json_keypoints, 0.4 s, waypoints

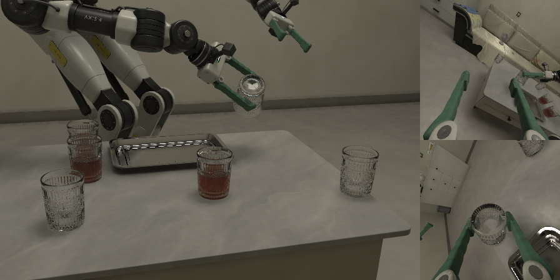R 580 -74 175, 54 60 -59, 16 -76 -62, 72. L 536 342 262, 68 -65 -34, -53 -76 37, 100. Camera 1083 -1177 468, -47 82 -34, 86 50 2
{"right": {"points": [515.1, -145.7, 246.2, 572.4, -38.7, 203.9, 587.4, -108.9, 146.5]}, "left": {"points": [453.9, 419.1, 302.6, 504.0, 296.0, 284.1, 568.2, 387.2, 239.9]}}

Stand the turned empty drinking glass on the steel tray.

{"right": {"points": [521.8, -150.9, 264.6, 583.4, -47.1, 228.0, 580.1, -95.6, 167.4]}, "left": {"points": [437.8, 337.2, 279.2, 496.8, 217.1, 288.4, 554.9, 300.6, 224.8]}}
